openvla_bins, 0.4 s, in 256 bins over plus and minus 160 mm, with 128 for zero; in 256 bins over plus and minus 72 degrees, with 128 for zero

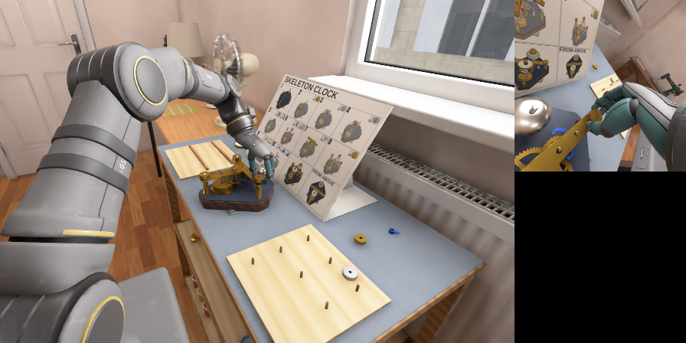R 7 14 653, 0 87 50, 71 35 -61, 20, tips 14 21 104, 21 53 106, 5 54 105. Base. Camera 428, 1 -87 -50

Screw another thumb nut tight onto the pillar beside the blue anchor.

128 128 128 129 92 108 91 128 124 128 128 133 128 128 132 128 128 128 128
